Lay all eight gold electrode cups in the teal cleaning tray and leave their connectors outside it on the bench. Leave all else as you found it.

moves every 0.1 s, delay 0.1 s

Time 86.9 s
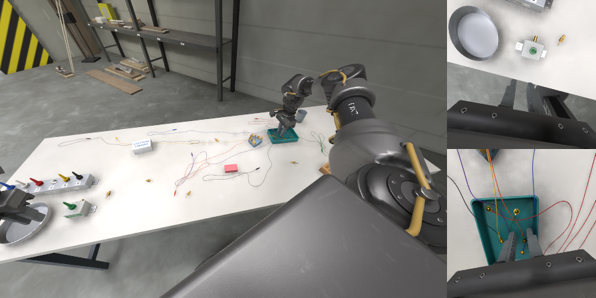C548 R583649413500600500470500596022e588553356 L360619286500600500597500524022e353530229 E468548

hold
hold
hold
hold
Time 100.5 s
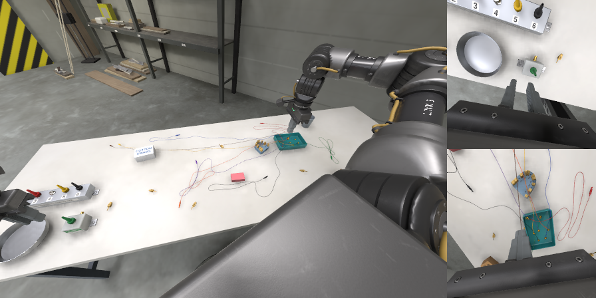C548 R578616383499600499489500599000e615537337 L360619286500600500597500524022e353530229 E468548

R532513531501499499500
R521517521
R511519511
R504513504
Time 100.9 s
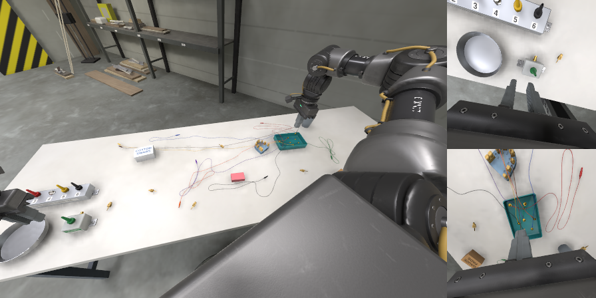C548 R591621395500600499488501599000e611538340 L360619286500600500597500524022e353530229 E468548

hold
R501500501
hold
hold
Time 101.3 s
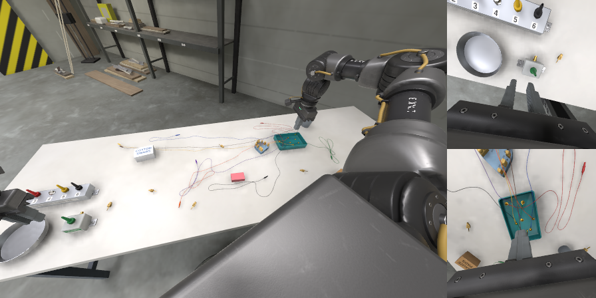C548 R592625396500600500488500599000e611539341 L360619286500600500597500524022e353530229 E468548

hold
hold
hold
hold
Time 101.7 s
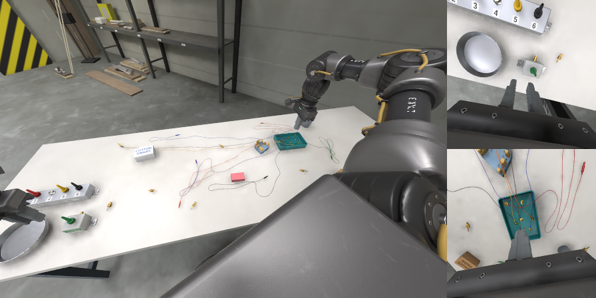C548 R592625396500600500488500599000e611539341 L360619286500600500597500524022e353530229 E468548

hold
hold
hold
hold
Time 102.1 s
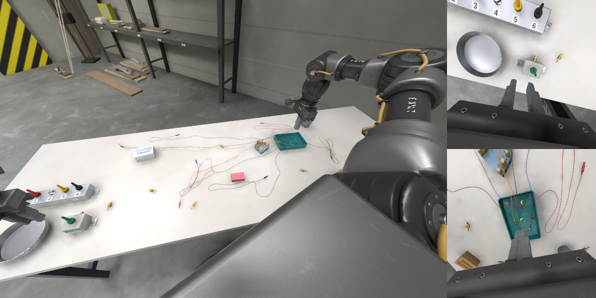C548 R592625396500600500488500599000e611539341 L360619286500600500597500524022e353530229 E468548

R502506500
R505512501e501509501
R507517502e501514502
R507518503
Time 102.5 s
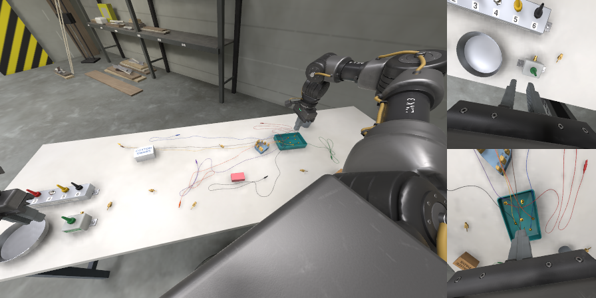C548 R593627396501600500487500599000e611540341 L360619286500600500597500524022e353530229 E468548

R507518502
R505517502
R502518501e499511502
R499518501
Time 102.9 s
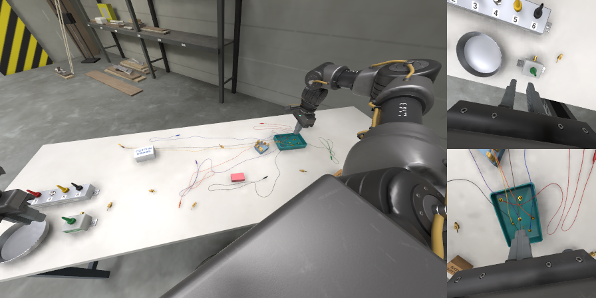C548 R596635397500600500488500599000e611545342 L360619286500600500597500524022e353530229 E468548

R495517501
R490515502e495508505
R488514501
R488512500
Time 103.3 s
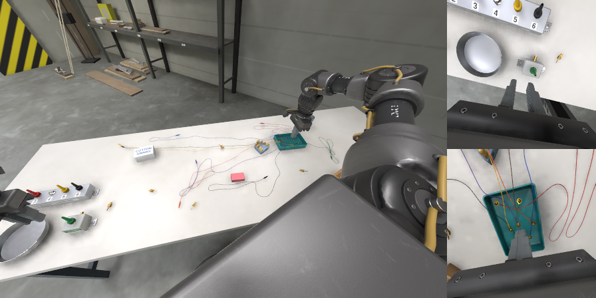C548 R593642398500600500487500599000e609549344 L360619286500600500597500524022e353530229 E468548

R489509500500500501500
R491507500500500501522
R495504500
hold
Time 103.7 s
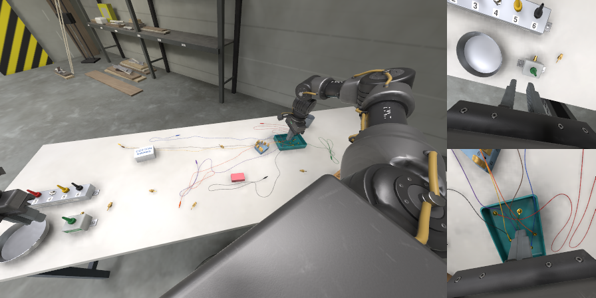C548 R589646398500600500488500599000e607551345 L360619286500600500597500524022e353530229 E468548

hold
hold
R500500500
hold
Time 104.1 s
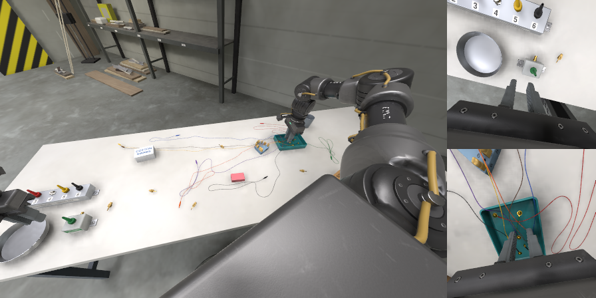C548 R589647398500600500488500599022e607551346 L360619286500600500597500524022e353530229 E468548

hold
hold
hold
hold
